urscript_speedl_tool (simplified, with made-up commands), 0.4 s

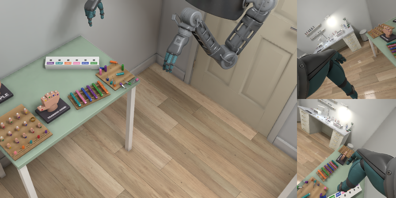R -184 1160 1498, 9 99 -10, -60 -2 -80, 49, tips 15 1 125, 15 87 126, 6 43 74, -10 40 66. L 191 1163 1232, 0 100 0, 52 0 86, 96, tips 15 12 123, 21 -106 124, 4 -106 125, -13 -107 122. Base. Camera 2301, 5 76 65, 100 -7 0

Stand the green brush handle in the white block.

right: speedl(in_tool([0.013, 0.112, 0.166, -0.18, 0.45, 0.36]), a=5)
right: rq_move(185)
right: set_thumb([0.000, 0.026, 0.000])
right: set_index([0.000, -0.038, 0.000])
right: set_middle([0.000, 0.000, 0.000])
right: set_ring([0.000, 0.000, 0.000])
left: speedl(in_tool([0.000, 0.000, 0.000, 0.00, 0.00, 0.00]), a=5)
left: rq_move(0)
left: set_thumb([0.000, 0.000, 0.000])
left: set_index([0.000, 0.000, 0.000])
left: set_middle([0.000, 0.000, 0.000])
left: set_ring([0.000, 0.000, 0.000])
set_base([0.000, 0.000, 0.000])
